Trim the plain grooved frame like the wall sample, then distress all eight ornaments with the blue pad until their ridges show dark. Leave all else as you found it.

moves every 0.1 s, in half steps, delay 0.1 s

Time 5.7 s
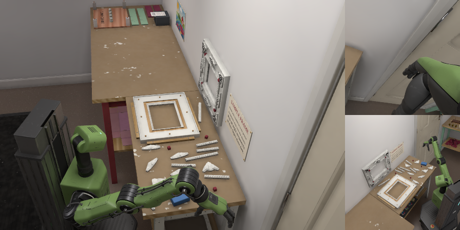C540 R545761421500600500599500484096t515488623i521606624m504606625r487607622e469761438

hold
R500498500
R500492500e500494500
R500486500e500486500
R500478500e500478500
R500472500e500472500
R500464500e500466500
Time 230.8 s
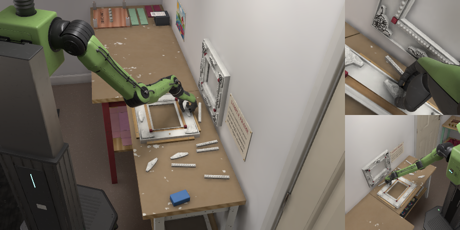C540 R528783599500600499597500522023t515528624i523566625m506566625r490542556e463710534

hold
Rt500508498i500496499m500495498
R488512513500500497500t500499500i500499500m500499500
Rt500499500i500502500m500502500
R491510513t500498500i500503500m500503500
Rt500498500i500504500m500504500
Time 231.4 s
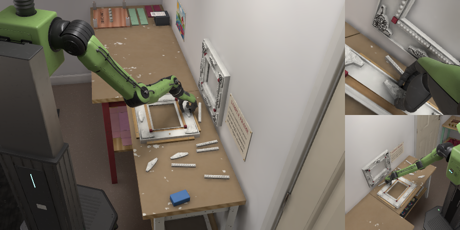C540 R528783599500600499597500523027t515525624i524567625m506567625r490542556e463710534

R491508513i500504500
R489502515i500505501m500503501
R488494516501500496500
R486488515i500499500m500502500
R486488512500502494500t500499500i500499500r500499504
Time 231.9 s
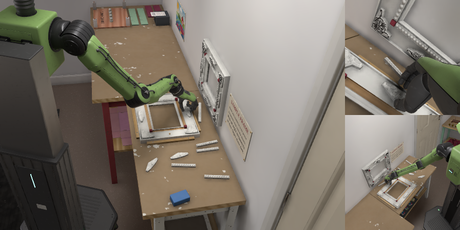C540 R529780599502600500597498523033t515523624i524572625m506571626r490542556e463710532

R486496515r500498506
Rr500498508
hold
Rr500500504
R486512512t501500500i500501500
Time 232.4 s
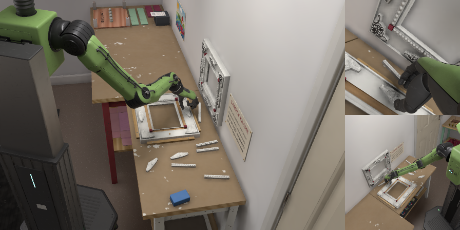C540 R529778599502600500597498522034t514523624i524571625m506572626r490540565e464709531

Rt515505500i501511501m500505501r500500502
Rt541525492i502533497m501526503r500499515
Rt551546477i503554486m500548499r497524547
Rt538561461i502558474m499563485r493575549
Rt503562454i501541475m498551480r492604515
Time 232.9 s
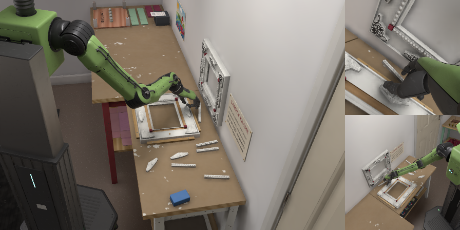C540 R529778599502600500597498522043t568562605i526623615m506618626r487560612e464709531

Rt489541468i500519484m498529483r495584487
Rt489519485i499503497r499531486
Rt495502500i496488511m499501499r501503497
Rt498487509i491459526m499463514r501479512
Rt489472514i492428526m500416500r504431510
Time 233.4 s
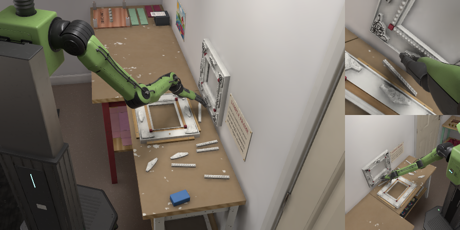C540 R529778599502600500597498522018t558600579i522628612m504638615r483634607e464709531

Rt478459509i495422514m502406467r507407477
Rt468457498i498448502m502438450r506425452
Rt474467493i500476497m502479461r504467456
Rt485481495
Rt493495495i501497499m500499496r500499493
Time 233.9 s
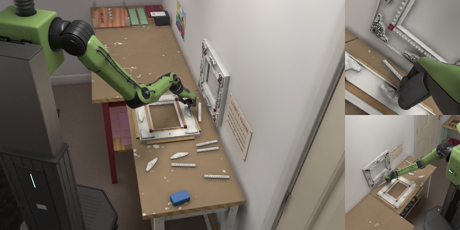C540 R529778599503600500597498522000t524547582i517553626m506544576r490540571e464709531

R488514513t498498498i500497499r500500495
R486522512500502500500t498498499i500496499r500501496
R488528510t499498500r500501498
R488528510500502500500
R489526512500502500500
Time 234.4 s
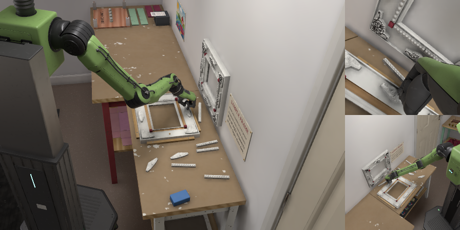C540 R529781599501600500598499521000t521545581i517548625m506543574r490540566e463710532

R488526513
R485530510500500500500
R485534510
R485538510
R483538512499498501500i499503501
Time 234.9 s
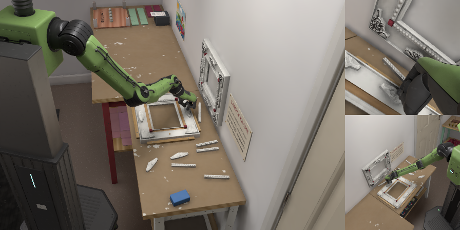C540 R530781599501600501598498521000t521544581i518544623m506543574r490540566e463709534

Ri499505502
Ri499506502
hold
hold
R485512513499500499500i499508503
R488494513498500496500i498509503
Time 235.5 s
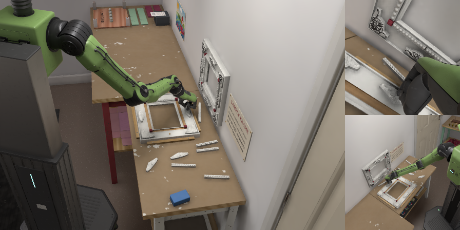C540 R529781599501600501598499520000t521544580i518546624m506543574r490540566e463709534

R492490514
R492494514501500496500i499502501
Ri501497499
Ri501496499
hold
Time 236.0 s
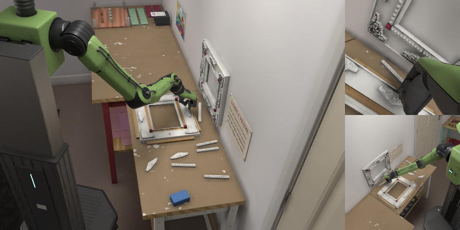C540 R530778599503600501598497521000t521544581i517550625m506543574r490540566e464709531

Rt500500508i499507502
Rt498491529i498526504
Rt495467543i497545502
Rt495449535i499548497
Rt496453516i500534495
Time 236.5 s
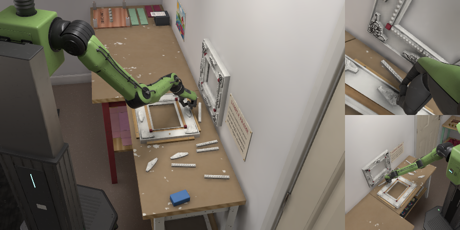C540 R530778599503600501598497521033t517518623i515589628m506543574r490540566e464709531

Rt498470500
hold
hold
hold
hold
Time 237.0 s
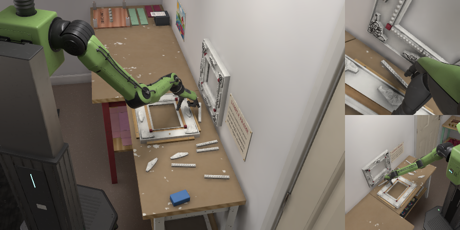C540 R530778599503600501598497521071t515488623i515605624m506543574r490540566e464709531

R488510513t500502500i500499500
R488500513500506497500t500514501i500491501
R486486509500512497500t500516500i500488501
R482478499500522500500t500515496i500489500
R475478488499530501500t500512489i500489492
R472486483499536501500t501512484i500488485
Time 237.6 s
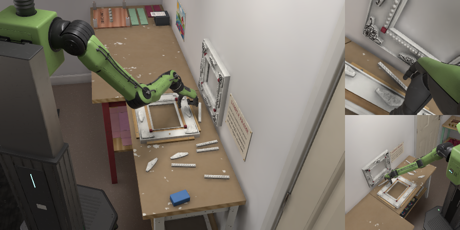C540 R529773597503600501599497510047t515506622i515591625m506543574r490540566e465708529

R472496480499538501500t501510486i501489483
R472504480497538503500t501512492i501491489
R471506481499538501500t500510497i501490496
R470508483499538501500t501511499i501490499
R471510481497538500500t500500499i500499499
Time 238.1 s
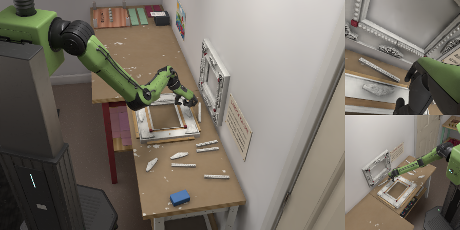C540 R524770588500600500597500477020t516523607i516573608m506543574r490540566e465709526

R471510481497536500500t500501499i500498498m500500498r500500498
R470510483499536499500t500499500i500496500m501500500r500499500
R470510483497538497500t500502501i500496501m500500501r500500501
R471510484497538497500t501503500i501496501m500500501r500500501
R473510485496538496500i500498499
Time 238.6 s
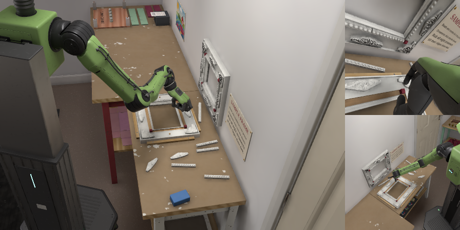C540 R518770580499600499585500447015t517525606i517567608m506543574r490540566e464710526

R473512488496536496500t501506498i501495498m500500497r500500497
R473514488494536497500t500499500i500499500m500500499r500500499
R473516488493536496500t500502499i501496499m500500499r500500499
R473524485494538495500t500499501i500502501m500500502r500500502
R473532485494536495500
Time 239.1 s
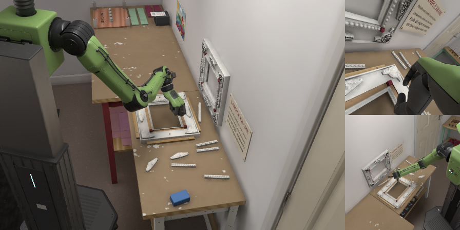C540 R513771572501600496563496422009t517529605i518563607m506543573r490540565e461711529

R477546490497530497500t500499501r500500501
R481552496500522497500
R489540503500512497500
hold
R495506512
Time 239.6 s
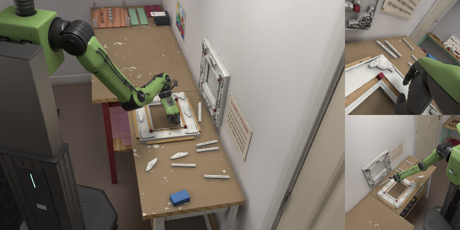C540 R510780568502600494545494411011t518528606i518566607m506543574r490540566e458713531

hold
hold
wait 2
B501500496
B502500486
B504500470
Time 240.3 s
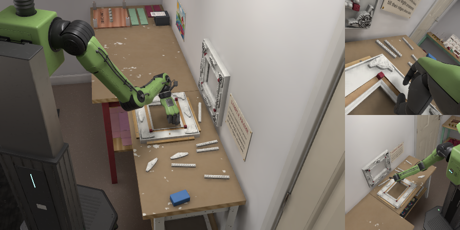C540 R510780568502600494545494411011t518528606i518566607m506543574r490540566e458713530

B506500454
R498508509 B508500441
B509499432
R497508510498502499500 B510499426
R498506511 B510499425
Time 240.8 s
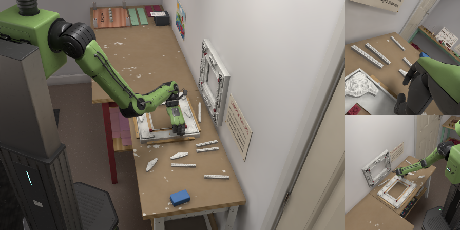C540 R518780542501600494527494404011t518528606i518566607m506543574r490540566e460713515

B510499428
B509499435
R499506513 B507500445
B505500457
B503500471
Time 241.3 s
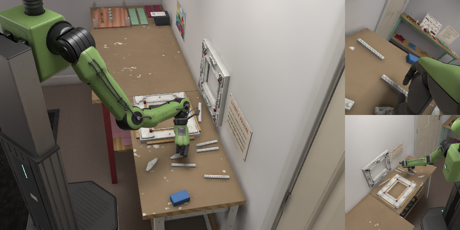C540 R521780511499600493503494400011t518528606i518566607m506543574r490540566e459713498

R500504515 B502500487
R502504515500498500500
hold
hold
hold
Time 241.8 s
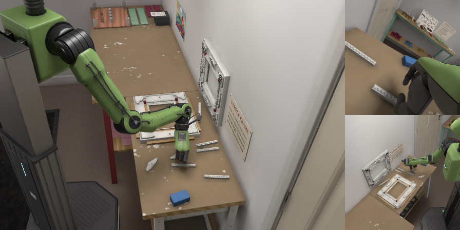C540 R521780507499600494500494400011t518528606i518566607m506543574r490540566e459713497

hold
R496536513503500497500
R496562515507502496500
R494552515
R500522515
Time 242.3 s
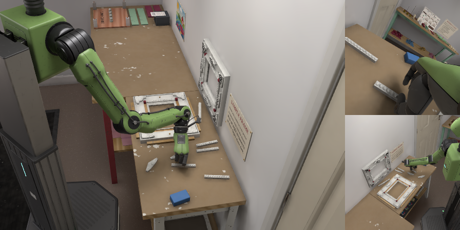C540 R521787507500600497500497400011t518528606i518566607m506543574r490540566e458714499

R501508511
hold
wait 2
R501506513
R500508515500500500500
R499510518
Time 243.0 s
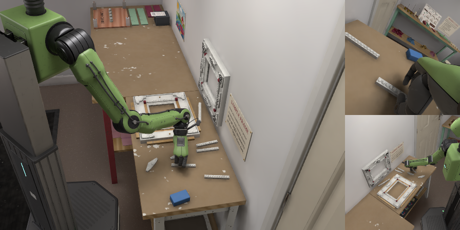C540 R520788507501600498499498400011t518528606i518566607m506543574r490540566e458714499

hold
hold
hold
R505506506
R508508502
R507514504
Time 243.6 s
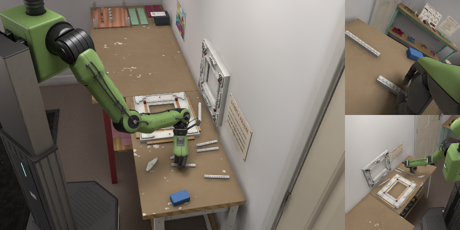C540 R521788507500600498499498400011t518528606i518566607m506543574r490540566e458714499

R502522507501500498500
R500524508502500499500
R500522508
R501516511
R499514510500500500500t500502500i500497500
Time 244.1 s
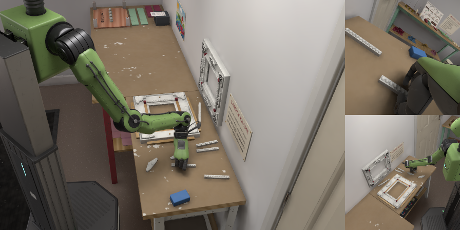C540 R521792507501600500499500400011t518528606i518566607m506543574r490540566e458714501

R499512510t500502499i500498499m500500499
Rt500502500i500498500m500501500
R500506508m500500499
Rm500500501
Rt500501499i500498499m500500499
Rt500499500i499500500m500500501
Rt500500501i500500501
Rt500500501i500500501m500500501
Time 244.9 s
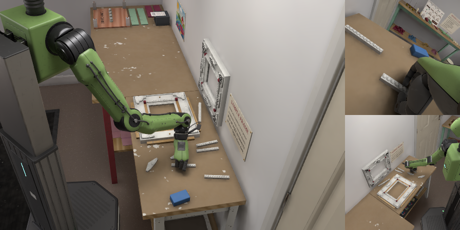C540 R521793507500600500499500400008t517531607i518564608m506543574r490540566e458714501

Rt500504500i500496500
R500504508t500505500i501495500
Ri501495500
Rt500500499
Ri500498498m500500499
Rt500502497i500496497m500500497r500500497
